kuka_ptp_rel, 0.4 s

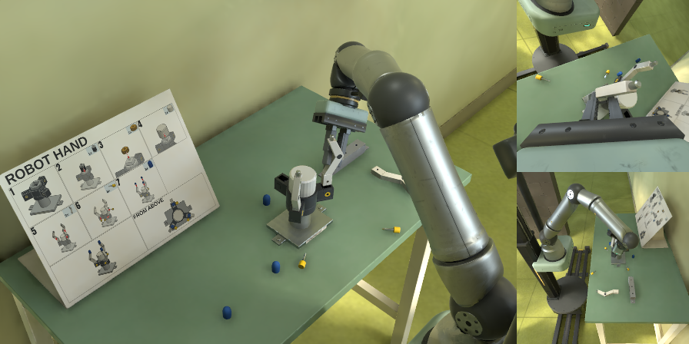R joints 0 36 -39 88 37 106 157, 472 -113 172, -32 60 -74, 45 78 44, 17. Torso joints 417. Base. Camera -166 775 1073, 53 -54 -65, -72 -70 0

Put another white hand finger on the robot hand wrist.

PTP_REL {A1 0.14, A2 0.36, A3 0.23, A4 0.68, A5 0.40, A6 -0.84, A7 -0.74}
GRIP(0.5)
